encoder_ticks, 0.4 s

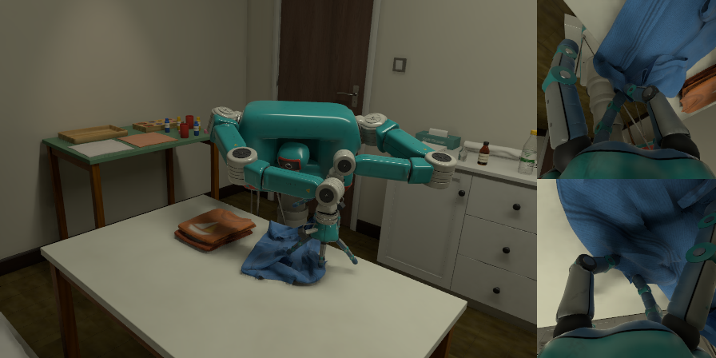R joints 84 2 -69 54 74 -89 -105, 486 64 22, 2 -4 -100, -99 15 -2, 28, tips 0 -21 123, 96 0 109, 0 21 123, -96 0 108. L joints 70 45 -68 129 -99 74 69, 308 61 73, -6 -33 -94, 89 -44 9, 0, tips 0 4 123, 76 0 121, 0 -8 121, -85 0 118. Torso joints 372. Base. Camera 1594 -90 655, -94 -1 -33, -2 100 3
3003,2069,1259,2660,2890,1035,856,28,0,-21,123,96,0,109,0,21,123,-96,0,108,2850,2563,1276,3520,918,2889,2835,0,0,4,123,76,0,121,0,-8,121,-85,0,118,372,0,0,2048

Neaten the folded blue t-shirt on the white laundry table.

3000,2065,1257,2654,2887,1039,853,28,0,-21,123,96,0,108,0,21,123,-96,0,109,2850,2563,1276,3520,918,2888,2834,0,0,-18,106,75,0,122,0,19,100,-86,0,117,372,0,0,2048
